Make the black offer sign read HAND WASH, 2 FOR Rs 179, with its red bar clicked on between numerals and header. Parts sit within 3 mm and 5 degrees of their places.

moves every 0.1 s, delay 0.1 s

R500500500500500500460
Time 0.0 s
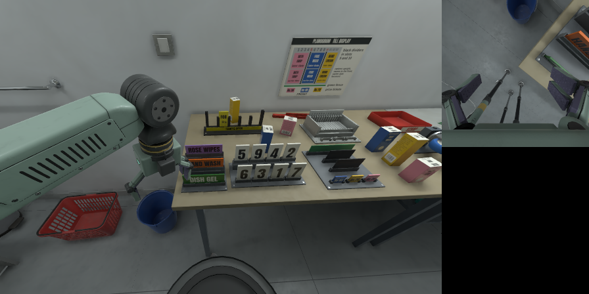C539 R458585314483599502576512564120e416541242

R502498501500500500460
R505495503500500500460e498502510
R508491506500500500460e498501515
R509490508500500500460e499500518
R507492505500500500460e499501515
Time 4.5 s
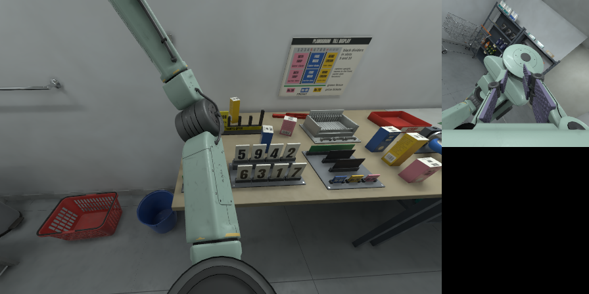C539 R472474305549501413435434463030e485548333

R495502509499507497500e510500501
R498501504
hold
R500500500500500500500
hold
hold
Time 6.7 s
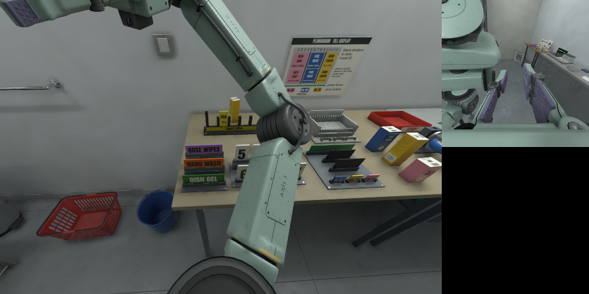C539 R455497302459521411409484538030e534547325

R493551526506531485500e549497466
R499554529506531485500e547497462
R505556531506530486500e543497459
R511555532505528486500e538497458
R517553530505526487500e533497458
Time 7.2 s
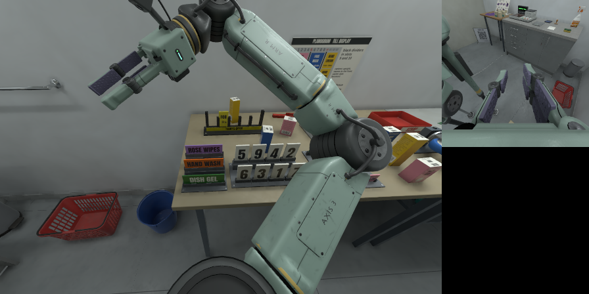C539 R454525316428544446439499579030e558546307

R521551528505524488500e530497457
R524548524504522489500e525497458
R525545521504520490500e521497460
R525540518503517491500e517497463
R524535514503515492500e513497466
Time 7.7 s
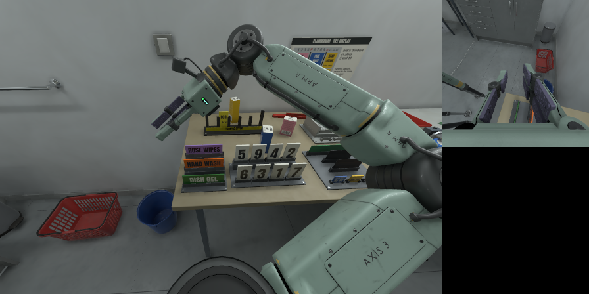C539 R465550329423561479475502597030e573546286

R522530510503512493500e510498471
R519524507502510494500e508498476
R515518505501508496500e505498481
R511513504501506497500
R507508502
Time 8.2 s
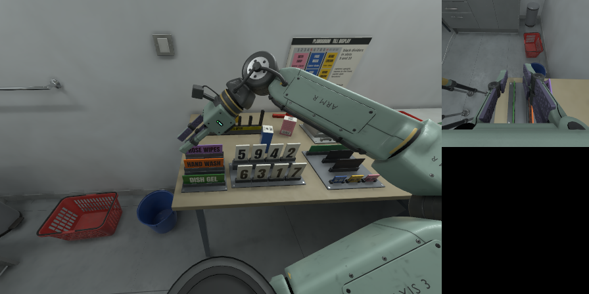C539 R475563333427568496494500600030e578545272

R502503500500501499500
R500501500
hold
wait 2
B501498500
B502494500
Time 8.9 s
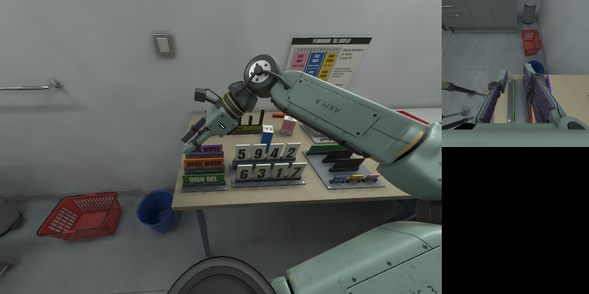C539 R476565333428569497496500600030e579545269

B503489500
B504484500
B505480500
B506476500
B507472500
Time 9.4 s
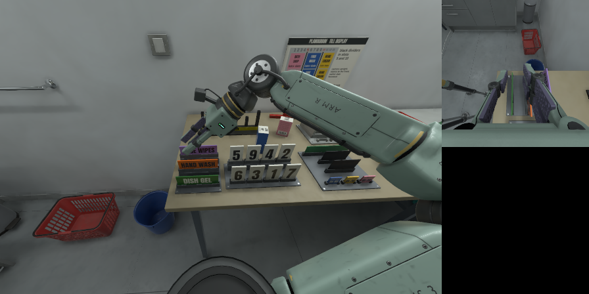C539 R476565333428570497496500600030e579545270

B509467500
B510464500
B510462500
B510460500
B511458501
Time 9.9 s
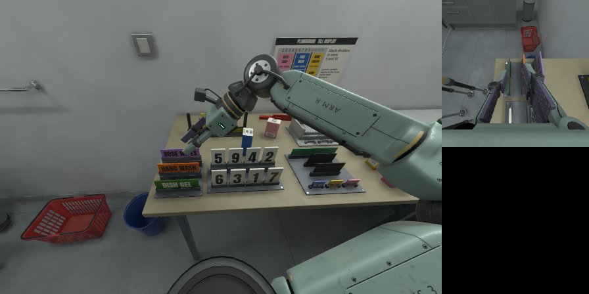C539 R476565333428569497496500600030e578545269

B512456501
B512455500
B512455500
B512454500
B512454500
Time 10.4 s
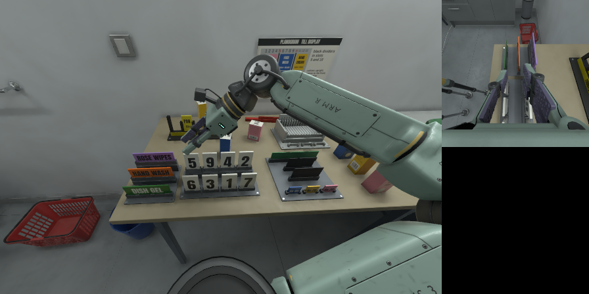C539 R476565333428569497496500600030e578545270

B512456500
B511458500
B511460500
B510462500
B509465500
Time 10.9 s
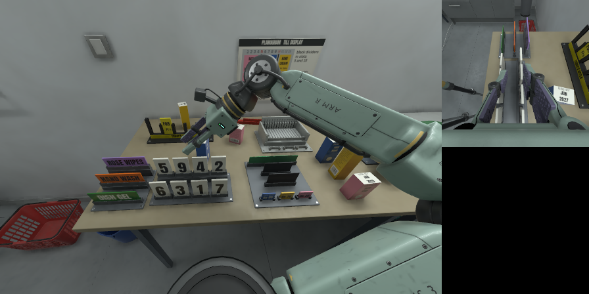C539 R476565333428569497496500600030e578545269

B508468501
B507472500
B506476500
B505481500
B504485500
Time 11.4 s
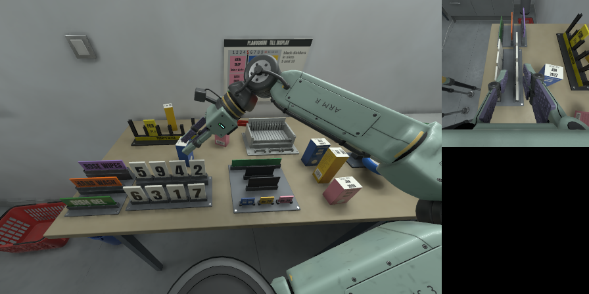C539 R476565333428569497496500600030e578545269

B503490500
B502494500
hold
hold
hold
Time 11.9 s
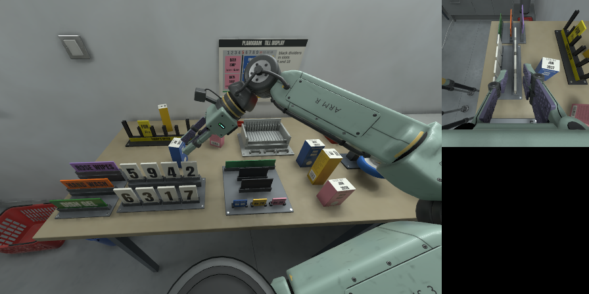C539 R476565333428569497496500600030e579545269

hold
hold
R497506499
R494513499500500500496
R493520499
R495523499500499500491
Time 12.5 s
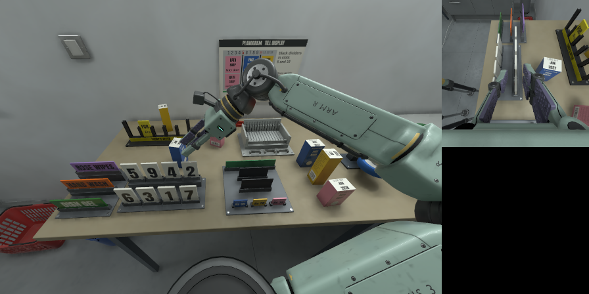C539 R475567333428569497496500600030e579545270

R497524499
R499524499501500500497
R500520500e502504497
R500515500
R500507500
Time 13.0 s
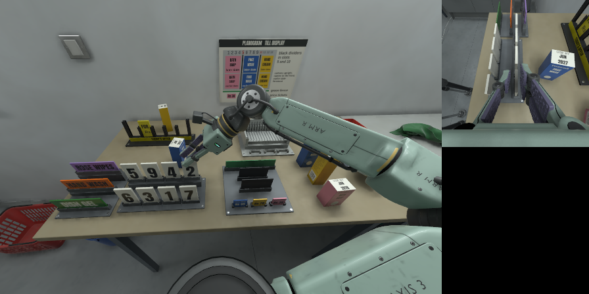C539 R474579333428569497496500600019e580550270

hold
hold
R500500500500500500481
hold
hold
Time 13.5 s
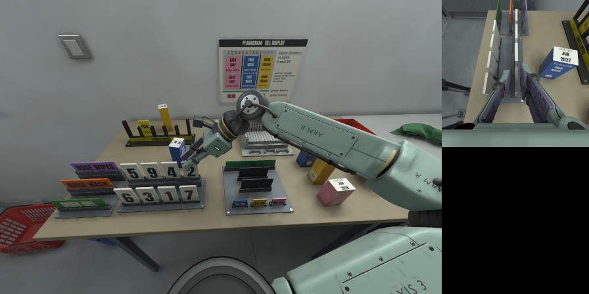C539 R474581333428569497496500600017e580550270

hold
hold
hold
hold
hold
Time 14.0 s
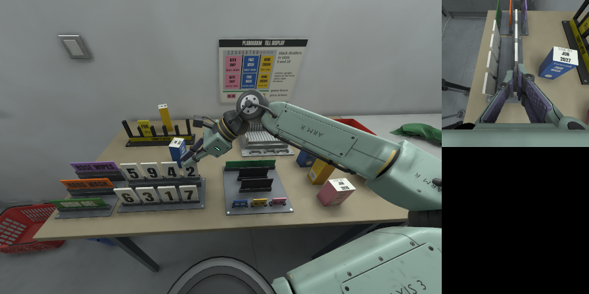C539 R474581333428569497496499600005e580550270

R500499500
R500492500
R500483500
R500473500
R498464502
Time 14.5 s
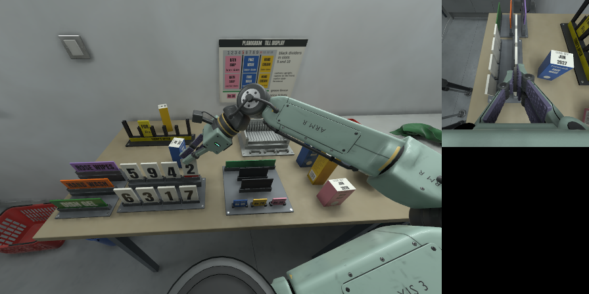C539 R474576333428569497496500600005e580549270

R493456506e491488514
R487454511e488492527
R479460518e484497539
R470469525e478501550
R463482531e473501552
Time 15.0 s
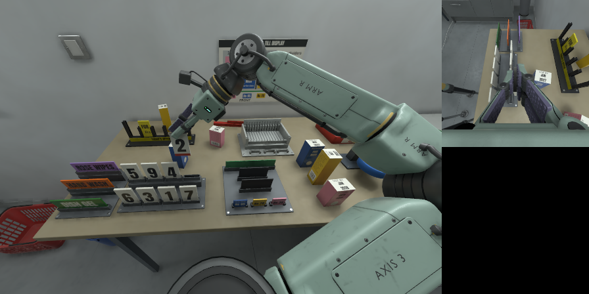C539 R467555339428570497496500600005e575544280

R461493534e470503550
R460498535e468504547
R459500535e466500541
R458501535e463496536
R459501535e461504537
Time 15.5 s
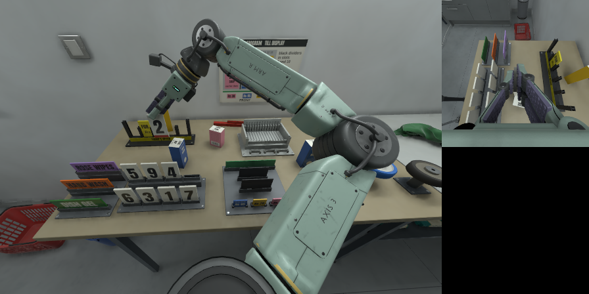C539 R447552356428569496495500600005e559545306

R459501535e459506535
R459502536
R459501535
R459500535
R460501535
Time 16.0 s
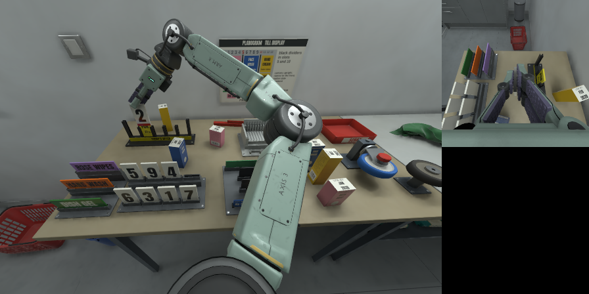C539 R426551374428569496495500600005e537545323

R459501536
R460501536501501500500
R460503534
R466509529
R474514524
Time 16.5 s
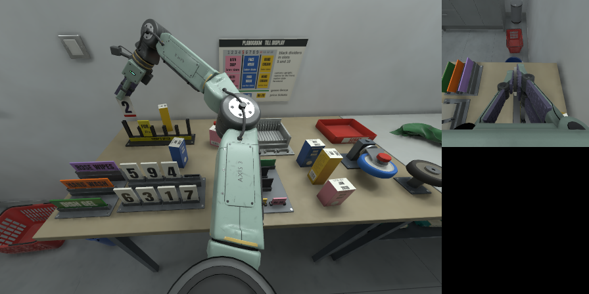C539 R405552392428570496495501600005e508545332

R486515515
R494514507
R499508502
R500503501
hold
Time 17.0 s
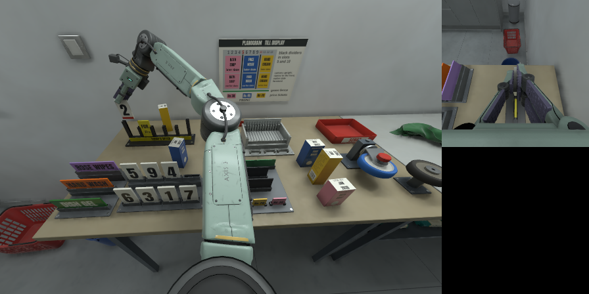C539 R399558397428569497496500600005e497548334

hold
R501505501499500500500
R501509502
R500514502
R500516500
R500521499
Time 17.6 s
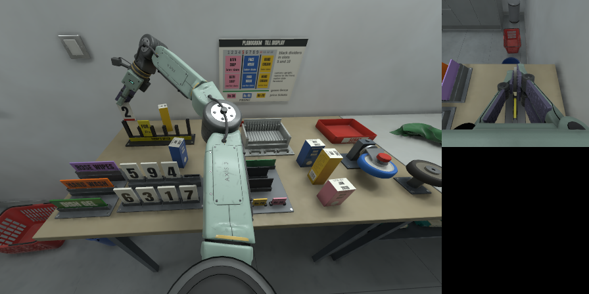C539 R399561398428569497496501600005e498550335

R501526500
R500529500
R500529501
R500527500500499500500
R501523500
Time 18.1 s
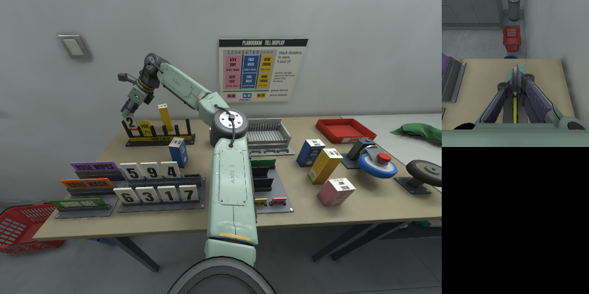C539 R399575397428569497496501600005e503557336

R501516500
R500510500
R500505500
hold
hold
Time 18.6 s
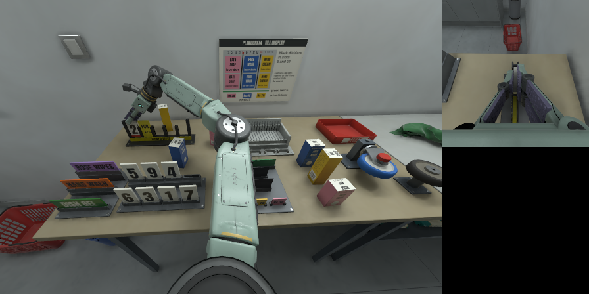C539 R399582398428569496495501600005e505561337

R500501500500500500518
hold
hold
hold
hold
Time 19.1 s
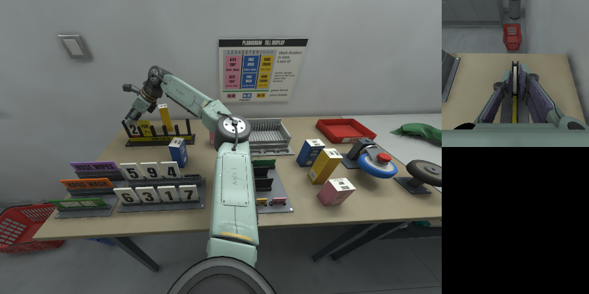C539 R399582397428569496495501600020e505561337

hold
R500495500
R500487500
R502476497
R505465493
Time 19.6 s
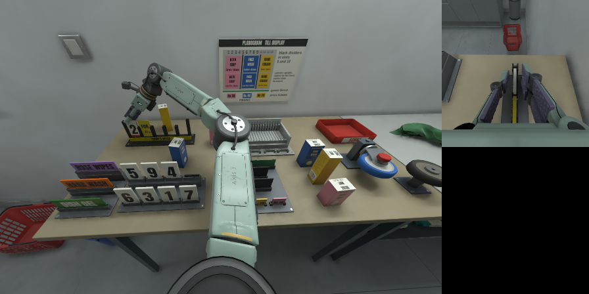C539 R399579397428569496495501600024e505560337

R513466483
R523477469e540484490
R532490459499500501500e558491486
R535496455499500502500e560495483
R534499454499500502503
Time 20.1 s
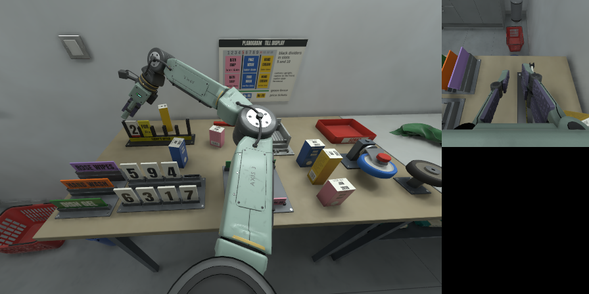C539 R410567384427569497496500600024e519552333

R534501454
R535501453
R534500454499499501500
R534500455
R535501454500499501500
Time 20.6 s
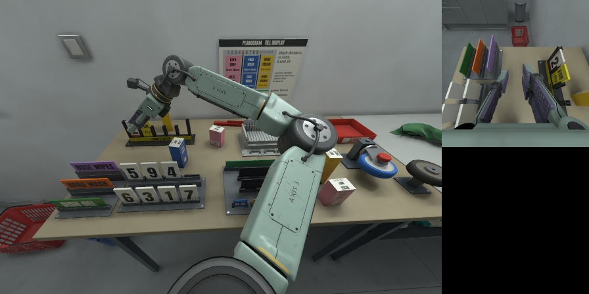C539 R427567359426567497496500600027e546552320

R534500455500499501500
R535500453499500501500
R534500454499500501503
R534501454499499501503
R534503455499499501500
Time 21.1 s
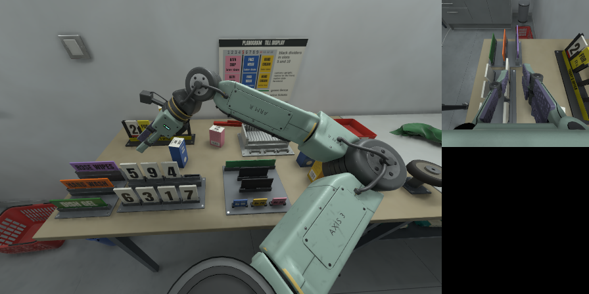C539 R444567336424566498497499600028e567555302

R534508455499499501500e531520457
R529516461
R521526471
R512528483
R505523493
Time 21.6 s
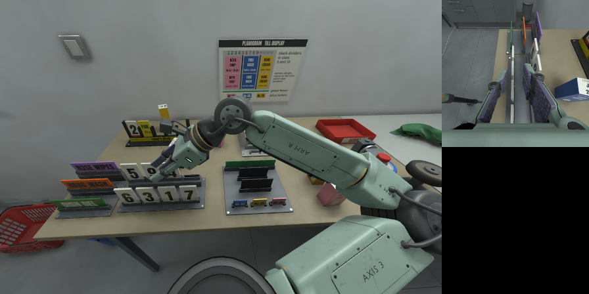C539 R458575317424564497496500600030e581566282

R502514498
R500506500
R500502500500500500500
R500500500
hold
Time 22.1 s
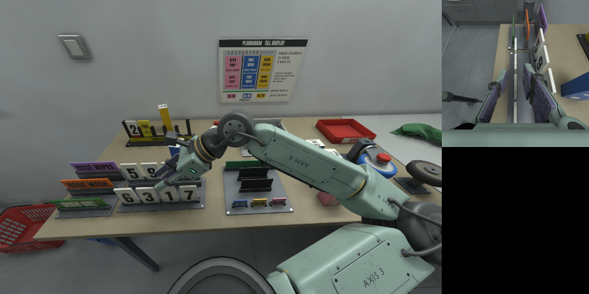C539 R459580316424564497496500600030e582571279

R500503500500500500497
R500508500
R500514500500500500493
R500518500
R499518500500500500495
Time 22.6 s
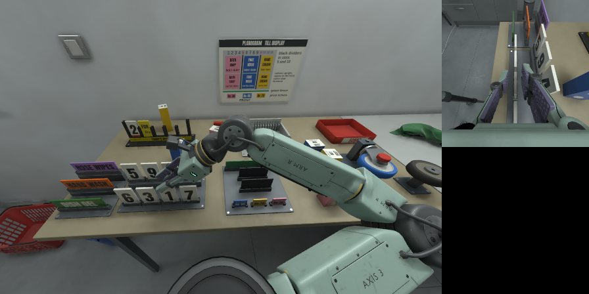C539 R459584316423564497496500600022e583573279

R499514500
R500508500
hold
hold
R500500500500500500481
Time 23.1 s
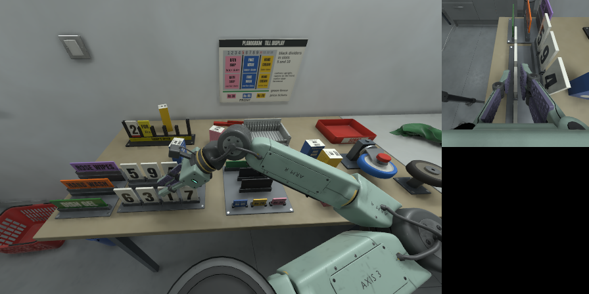C539 R459589316423564497496500600019e583576278

hold
hold
hold
hold
hold
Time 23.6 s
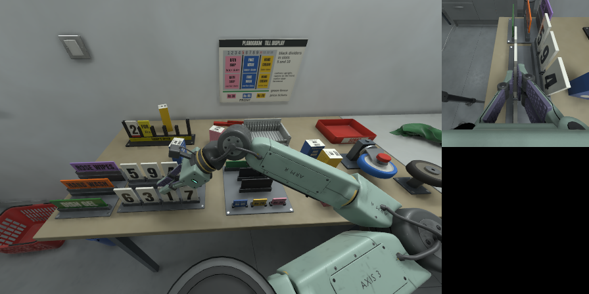C539 R459589316423564497496500600005e583576278

R500499500
R500492500
R500482500
R500470501
R499460502
